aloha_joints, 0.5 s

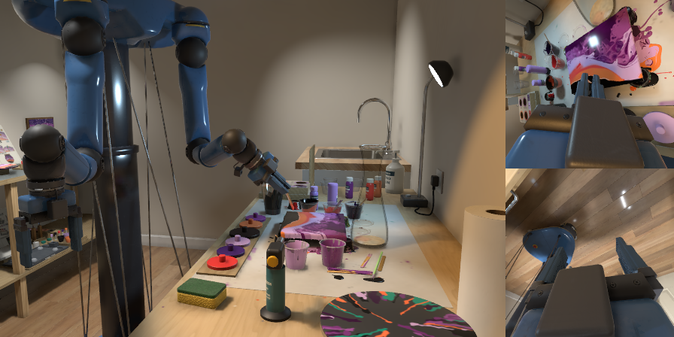R joints 45 9 104 0 -113 -45, 363 -499 132, 0 0 -100, 1 -100 0, 94. L joints -27 3 105 -46 -95 9, 509 174 167, 44 57 -69, 2 -78 -63, 9. Torso joints 757. Base. Camera 1161 -898 426, -58 80 -15, 81 59 -1
[-0.475, 0.055, 1.824, -0.796, -1.652, 0.164, 0.09, 0.787, 0.155, 1.811, 0.002, -1.964, -0.791, 1.00, 0.757, 0.000, 0.000, 0.000]

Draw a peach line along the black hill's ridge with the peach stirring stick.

[-0.596, 0.135, 1.593, -0.860, -1.622, 0.297, 0.00, 0.787, 0.154, 1.812, 0.003, -1.965, -0.791, 1.00, 0.757, 0.000, 0.000, 0.000]
